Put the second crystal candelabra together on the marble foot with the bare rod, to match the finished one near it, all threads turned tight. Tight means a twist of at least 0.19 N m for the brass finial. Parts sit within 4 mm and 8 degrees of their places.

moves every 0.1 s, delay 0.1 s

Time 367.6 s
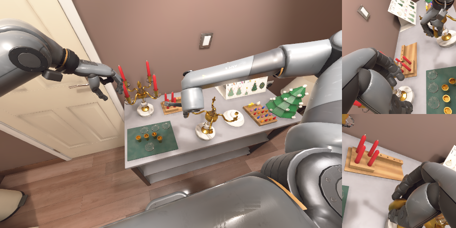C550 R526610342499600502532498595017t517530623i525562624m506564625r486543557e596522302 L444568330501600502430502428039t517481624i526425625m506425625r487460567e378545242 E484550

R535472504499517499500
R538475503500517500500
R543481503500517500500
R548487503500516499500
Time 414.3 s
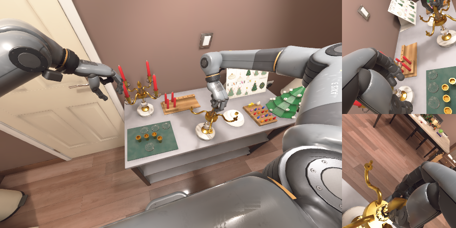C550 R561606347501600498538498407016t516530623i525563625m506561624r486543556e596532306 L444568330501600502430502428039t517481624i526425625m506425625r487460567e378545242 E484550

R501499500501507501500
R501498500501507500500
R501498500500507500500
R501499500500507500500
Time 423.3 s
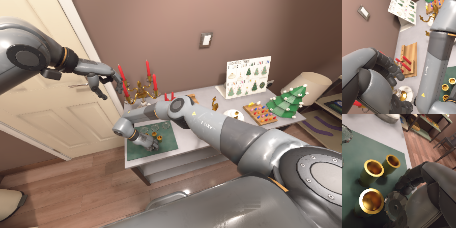C550 R470665320502600500597498478064t517507624i527588625m506587624r487540567e513570307 L444567330501600502430502428039t517481624i526425625m506425625r487460567e378545242 E484550

Rt500505500i500496500m500495500
Rt500504500i500496500m500495500
Rt500504500i500496500m500495500
Rt500499500i500496500m500501500
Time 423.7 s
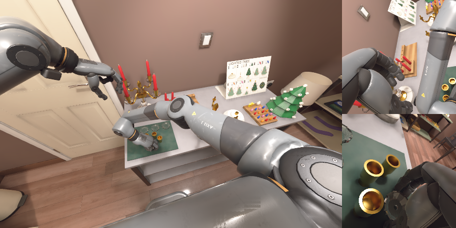C550 R470664320502600500597498478055t517511624i527583625m506581624r487540567e513570307 L444567330501600502430502428039t517481624i526425625m506425625r487460567e378545242 E484550

Ri500495500m500501500
Ri500495500
Ri500495500
Rt500505500i500499500m500498500
Rt501512499i500497499m500495499r500500497
Rt501518499i500494499m500493499
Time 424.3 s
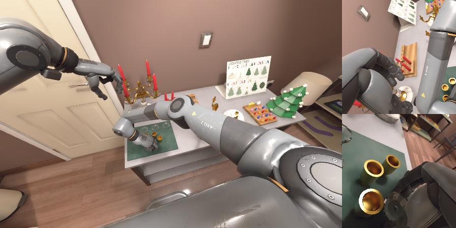C550 R470664320502600500597498478053t516510624i526578625m506581625r487540567e513570307 L444567330501600502430502428039t517481624i526425625m506425625r487460567e378545242 E484550

Rm500493499r500500497
Rt501517498i499491499m500491499r500500497
Ri499490499r500500497
Rm500491498r500500497
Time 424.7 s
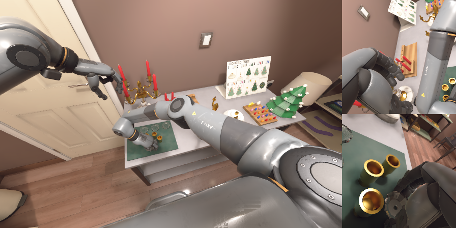C550 R470664320502600500597498478050t517513624i526578625m506580625r487540563e513570307 L444567330501600502430502428039t517481624i526425625m506425625r487460567e378545242 E484550

Rr500500497
hold
Rr500501497
R500496500
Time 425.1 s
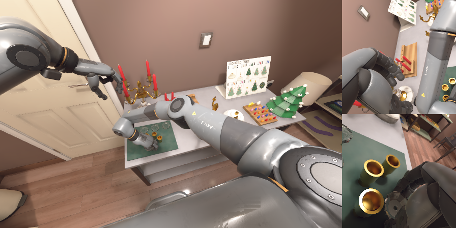C550 R470664320502600500597498478050t517512624i526577625m506580624r487541559e513570307 L444567330501600502430502428039t517481624i526425625m506425625r487460567e378545242 E484550

R501490500
R503481498i499492499r500501499
R507475496
R518470492
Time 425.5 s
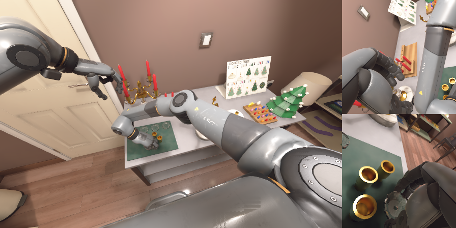C550 R472657319502600500597499478050t517512624i526577625m506580624r487542557e517564311 L444567330501600502430502428039t517481624i526425625m506425625r487460567e378545242 E484550

R529466490499501500500
R537463493
R541462499
R541463506
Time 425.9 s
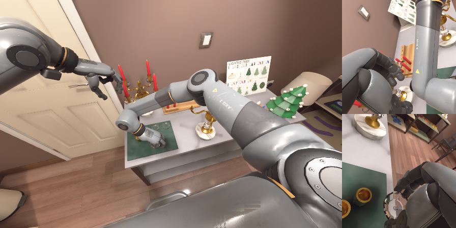C550 R486642316501600500597499477050t517512624i526577625m506580624r487542557e533551320 L444567330501600502430502428039t517481624i526425625m506425625r487460567e378545242 E484550

R540463511
R539463516498500499500
R538465520
R537466524e538472497
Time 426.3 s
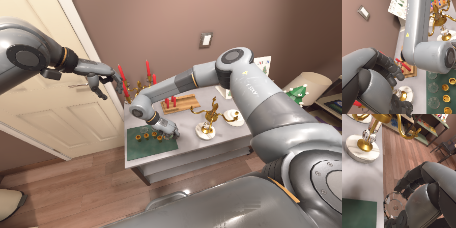C550 R503626323501600499597499477050t517512624i526577625m506580624r487542557e552538322 L444567330501600502430502428039t517481624i526425625m506425625r487460567e378545242 E484550

R537467527e537473494
R536469530499501500500e534478492
R535471532
R534473534
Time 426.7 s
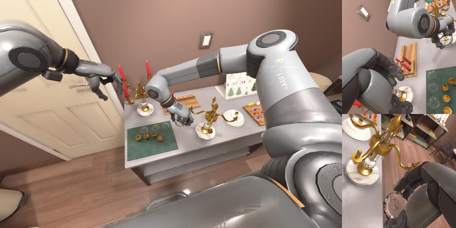C550 R519613335500600497597499476050t517512624i526577625m506580624r487542557e567529319 L444568330501600502430502428039t517481624i526425625m506425625r487460567e377545242 E484550

R535475535
R536478535
R537481536
R539486536
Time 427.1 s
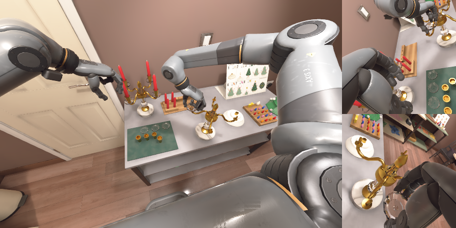C550 R535603351500600497597499476050t517512624i526577625m506580624r487542557e577525315 L444568330501600502430502428039t517481624i526425625m506425625r487460567e378545242 E484550

R541491535500500500500
R544498532
R546505528e512501495
R546512522
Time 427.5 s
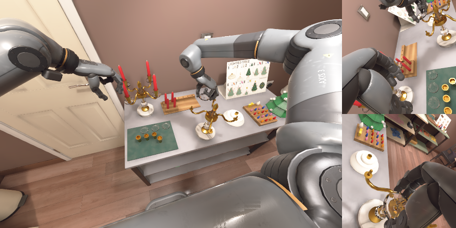C550 R554602365500600496597499476050t517512624i526577625m506580624r487542557e584525312 L444568330501600502430502428039t517481624i526425625m506425625r487460567e377545242 E484550

R544516516500500500500
R534516509
R522512504
R511506501
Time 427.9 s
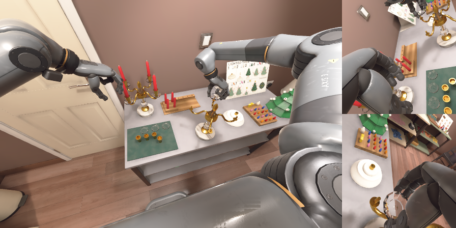C550 R569608369500600496597499476050t517512624i526577625m506580624r487542557e588527310 L444568330501600502430502428039t517481624i526425625m506425625r487460567e377545242 E484550

hold
hold
hold
R501502506
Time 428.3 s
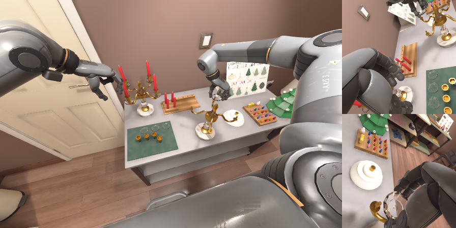C550 R570609369500600496597499476050t517512624i526577625m506580624r487542557e589527310 L444568330501600502430502428039t517481624i526425625m506425625r487460567e378545242 E484550

R503503513500500499500
R503503515
R502503514
R501502508501500500500
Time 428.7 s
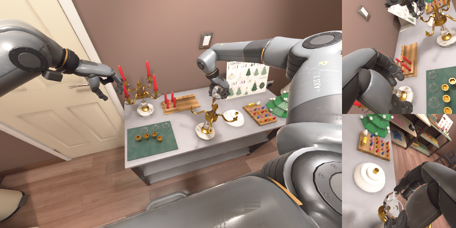C550 R571610375501600496597498476050t517512624i526577625m506580624r487542557e585530312 L444568330501600502430502428039t517481624i526425625m506425625r487460567e377545242 E484550

hold
hold
hold
hold
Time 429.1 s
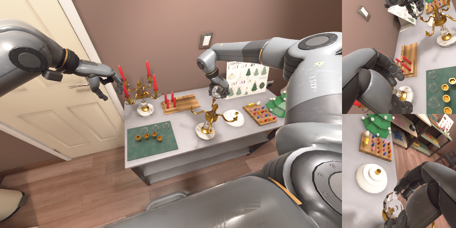C550 R571610376501600497597498476050t517512624i526577625m506580624r487542557e585530313 L444568330501600502430502428039t517481624i526425625m506425625r487460567e377545242 E484550

R500501501
R500503501
R500505500
R500505499
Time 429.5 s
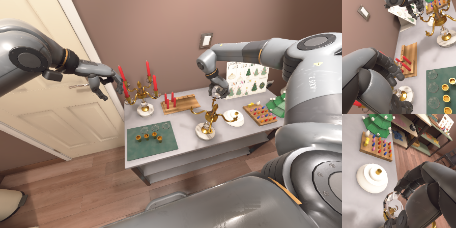C550 R571612376501600497597498476050t517512624i526577625m506580624r487542557e585530313 L444568330501600502430502428039t517481624i526425625m506425625r487460567e378545242 E484550

R500504499
R500503500
R500504500
R500505499
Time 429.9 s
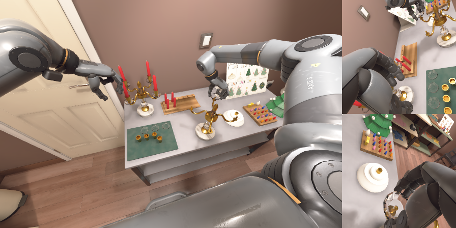C550 R571613376501600496597498476050t517512624i526577625m506580624r487542557e585531313 L444568330501600502430502428039t517481624i526425625m506425625r487460567e378545242 E484550

R500505499
R500505500
R500505500
R500505500
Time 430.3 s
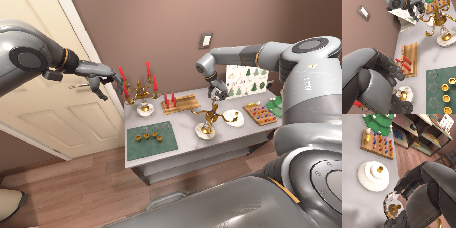C550 R571616376501600497597498476050t517512624i526577625m506580624r487542557e584532313 L444568330501600502430502428039t517481624i526425625m506425625r487460567e377545242 E484550

R500506500
R500506499
R500500500
hold
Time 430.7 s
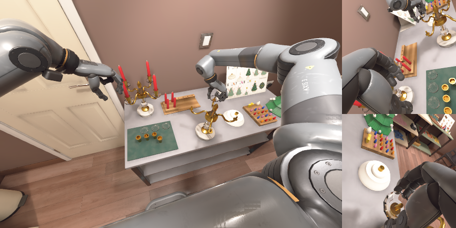C550 R571617376501600497597498476050t517512624i526577625m506579624r487542557e584533314 L444568330501600502430502428039t517481624i526425625m506425625r487460567e378545242 E484550

R500500500
hold
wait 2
Rt500516498m500493499r500501499
Rt500508500i500496500m500497500
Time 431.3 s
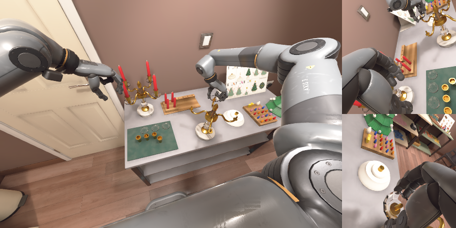C550 R571617376501600497597498476050t517512624i526577625m506580624r487542557e584533314 L444568330501600502430502428039t517481624i526425625m506425625r487460567e378545242 E484550

Rt500499500i500501500m500499500r500499500
Rm500501500r500499501
Rt500499500i500502500m500502500
Rt500499500i500502500m500502500
Rt500497500i500503500m500503500
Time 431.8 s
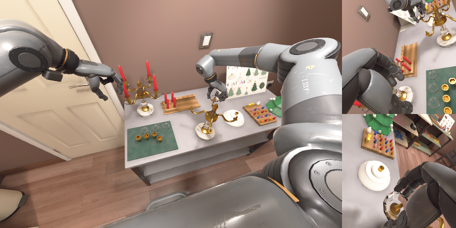C550 R571617376501600497597498476055t516510624i527580625m506582625r487542557e584533314 L444568330501600502430502428039t517481624i526425625m506425625r487460567e378545242 E484550

Rt501492500i501510500m500508500r500499504
Ri501510500m500508500r500499505
Rt500495500r500498506
Rt500499500r500499505
Rr500500504
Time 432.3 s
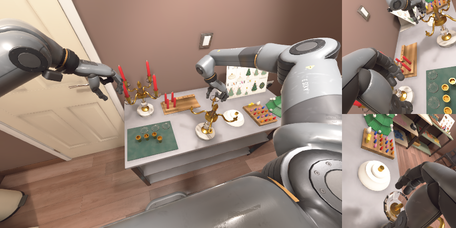C550 R571617376501600497597498476071t517502624i527590625m506590625r487540563e584533314 L444568330501600502430502428039t517481624i526425625m506425625r487460567e377545242 E484550

hold
R500494500r500500502
R500486499
R497479499500497500500
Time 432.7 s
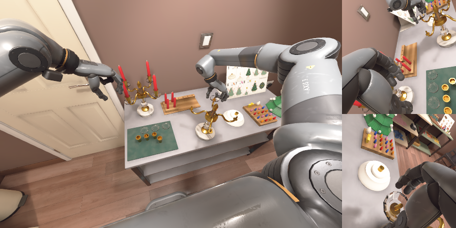C550 R571615376501600497597498476071t517503624i528590625m506590625r487540566e585532313 L444568330501600502430502428039t517481624i526425625m506425625r487460567e377545242 E484550

R493477498500492500500
R482480496500487500500
R470485494500484499500
R459491492501482499500
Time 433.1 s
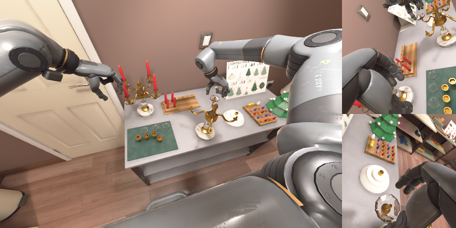C550 R565607375501600497600498490071t517503624i528590625m506590625r487540567e585526312 L444568330501600502430502428039t517481624i526425625m506425625r487460567e377545242 E484550

R453498491501481500500
R449503489500482500500
R448509487500482500500
R447513486500482500500
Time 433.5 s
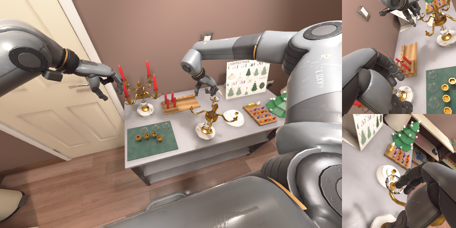C550 R545606371503600498598498518071t517503624i528590625m506590625r487540567e579525314 L444568330501600502430502428039t517481624i526425625m506425625r487460567e378545242 E484550

R448516486500483500500e474502510
R450519486500484501500e472504510
R451522486501484501500e470507510
R452524486501485501500
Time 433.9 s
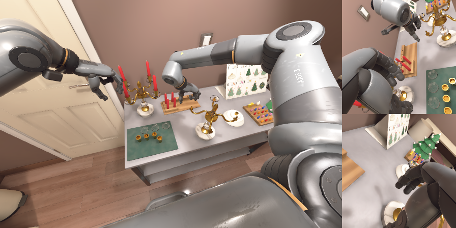C550 R522614365503600499591498542071t517503624i528590625m506590625r487540567e566527319 L444568330501600502430502428039t517481624i526425625m506425625r487460567e378545242 E484550

R453527485500485501500
R455529485500485501500
R456531485501485501500
R458532486501486500500
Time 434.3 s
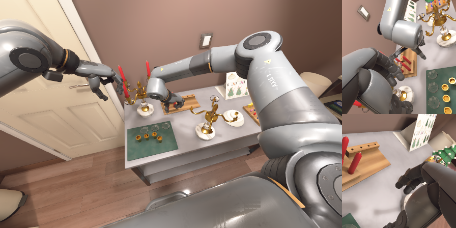C550 R502626359502600500578498562071t517503624i528590625m506590625r487540567e552535322 L444568330501600502430502428039t517481624i526425625m506425625r487460567e377545242 E484550

R459535486500486500500
R461537487500485501500
R465537489501485501500
R474533492501486501500
